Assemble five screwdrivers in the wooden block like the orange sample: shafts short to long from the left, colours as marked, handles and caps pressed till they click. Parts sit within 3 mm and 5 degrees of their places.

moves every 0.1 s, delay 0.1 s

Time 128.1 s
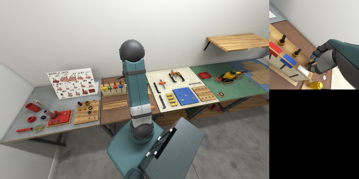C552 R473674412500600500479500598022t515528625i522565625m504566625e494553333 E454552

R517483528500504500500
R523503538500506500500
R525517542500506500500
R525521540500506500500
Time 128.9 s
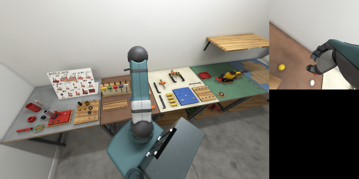C552 R492680443500600499494501600024t515527625i522566625m504567626e501567347 E454552

R525525539501504500500
R525525538501504500500
R525526538501504500500
R524527538501503500500
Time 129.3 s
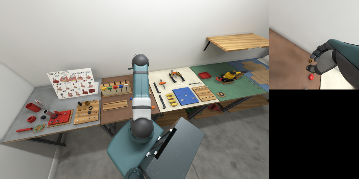C552 R503690460500600499501501600024t515527625i522566625m504567626e505584358 E454552

R522528535501503500500
R520528532501503500500
R515525523501502500500
R509520514
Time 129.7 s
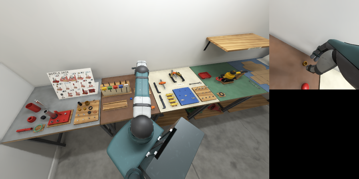C552 R512702474500600499505501600024t515527625i522566625m504567626e509608366 E454552

R504511507
hold
hold
hold
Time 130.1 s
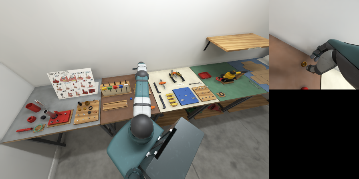C552 R513706477500600500506500600024t515527625i522566625m504567626e511619367 E454552

R497513501503500500500
R495525502505500500500
R496527502504499500500
R499521501
